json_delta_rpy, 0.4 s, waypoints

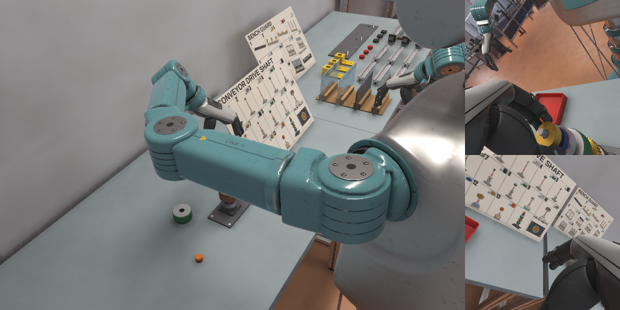R 404 -339 213, 0 0 -100, 100 0 0, 96, tips 15 -12 123, 21 106 124, 4 106 125. L 530 161 242, 0 0 -100, 39 92 0, 30, tips 15 -24 124, 24 -69 125, 6 -68 125. Base. Camera -194 554 844, 69 -39 -61, -54 -84 -6

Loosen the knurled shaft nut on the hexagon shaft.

{"right": {"position": {"x": -0.2, "y": 0.2, "z": -0.3}}, "left": {"position": {"x": 0.9, "y": 0.0, "z": 0.6}, "rotation": {"roll": 0.6, "pitch": -0.7, "yaw": 24.0}, "grip": 0.11, "thumb": {"thumb_x": 3.1, "thumb_y": -30.5, "thumb_z": -11.1}, "index": {"index_x": -1.9, "index_y": 13.8, "index_z": -4.1}, "middle": {"middle_x": -1.0, "middle_y": 12.7, "middle_z": -6.1}}, "base": {"forward": 0.5, "left": -0.2, "turn_left": 0.0}}
